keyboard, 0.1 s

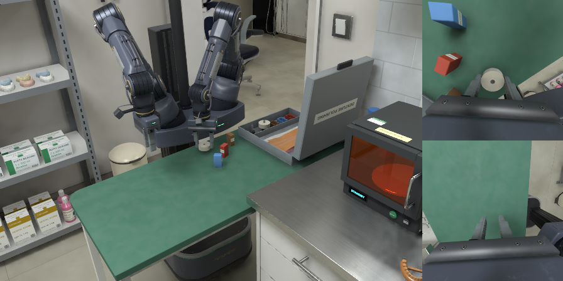R -249 645 1161, 0 100 0, -54 0 84, 27. L -76 775 1378, 0 100 0, -98 0 19, 49. Base. Camera 804, -3 48 88, 100 6 0

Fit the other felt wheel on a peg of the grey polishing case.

L> d1 r14 x5
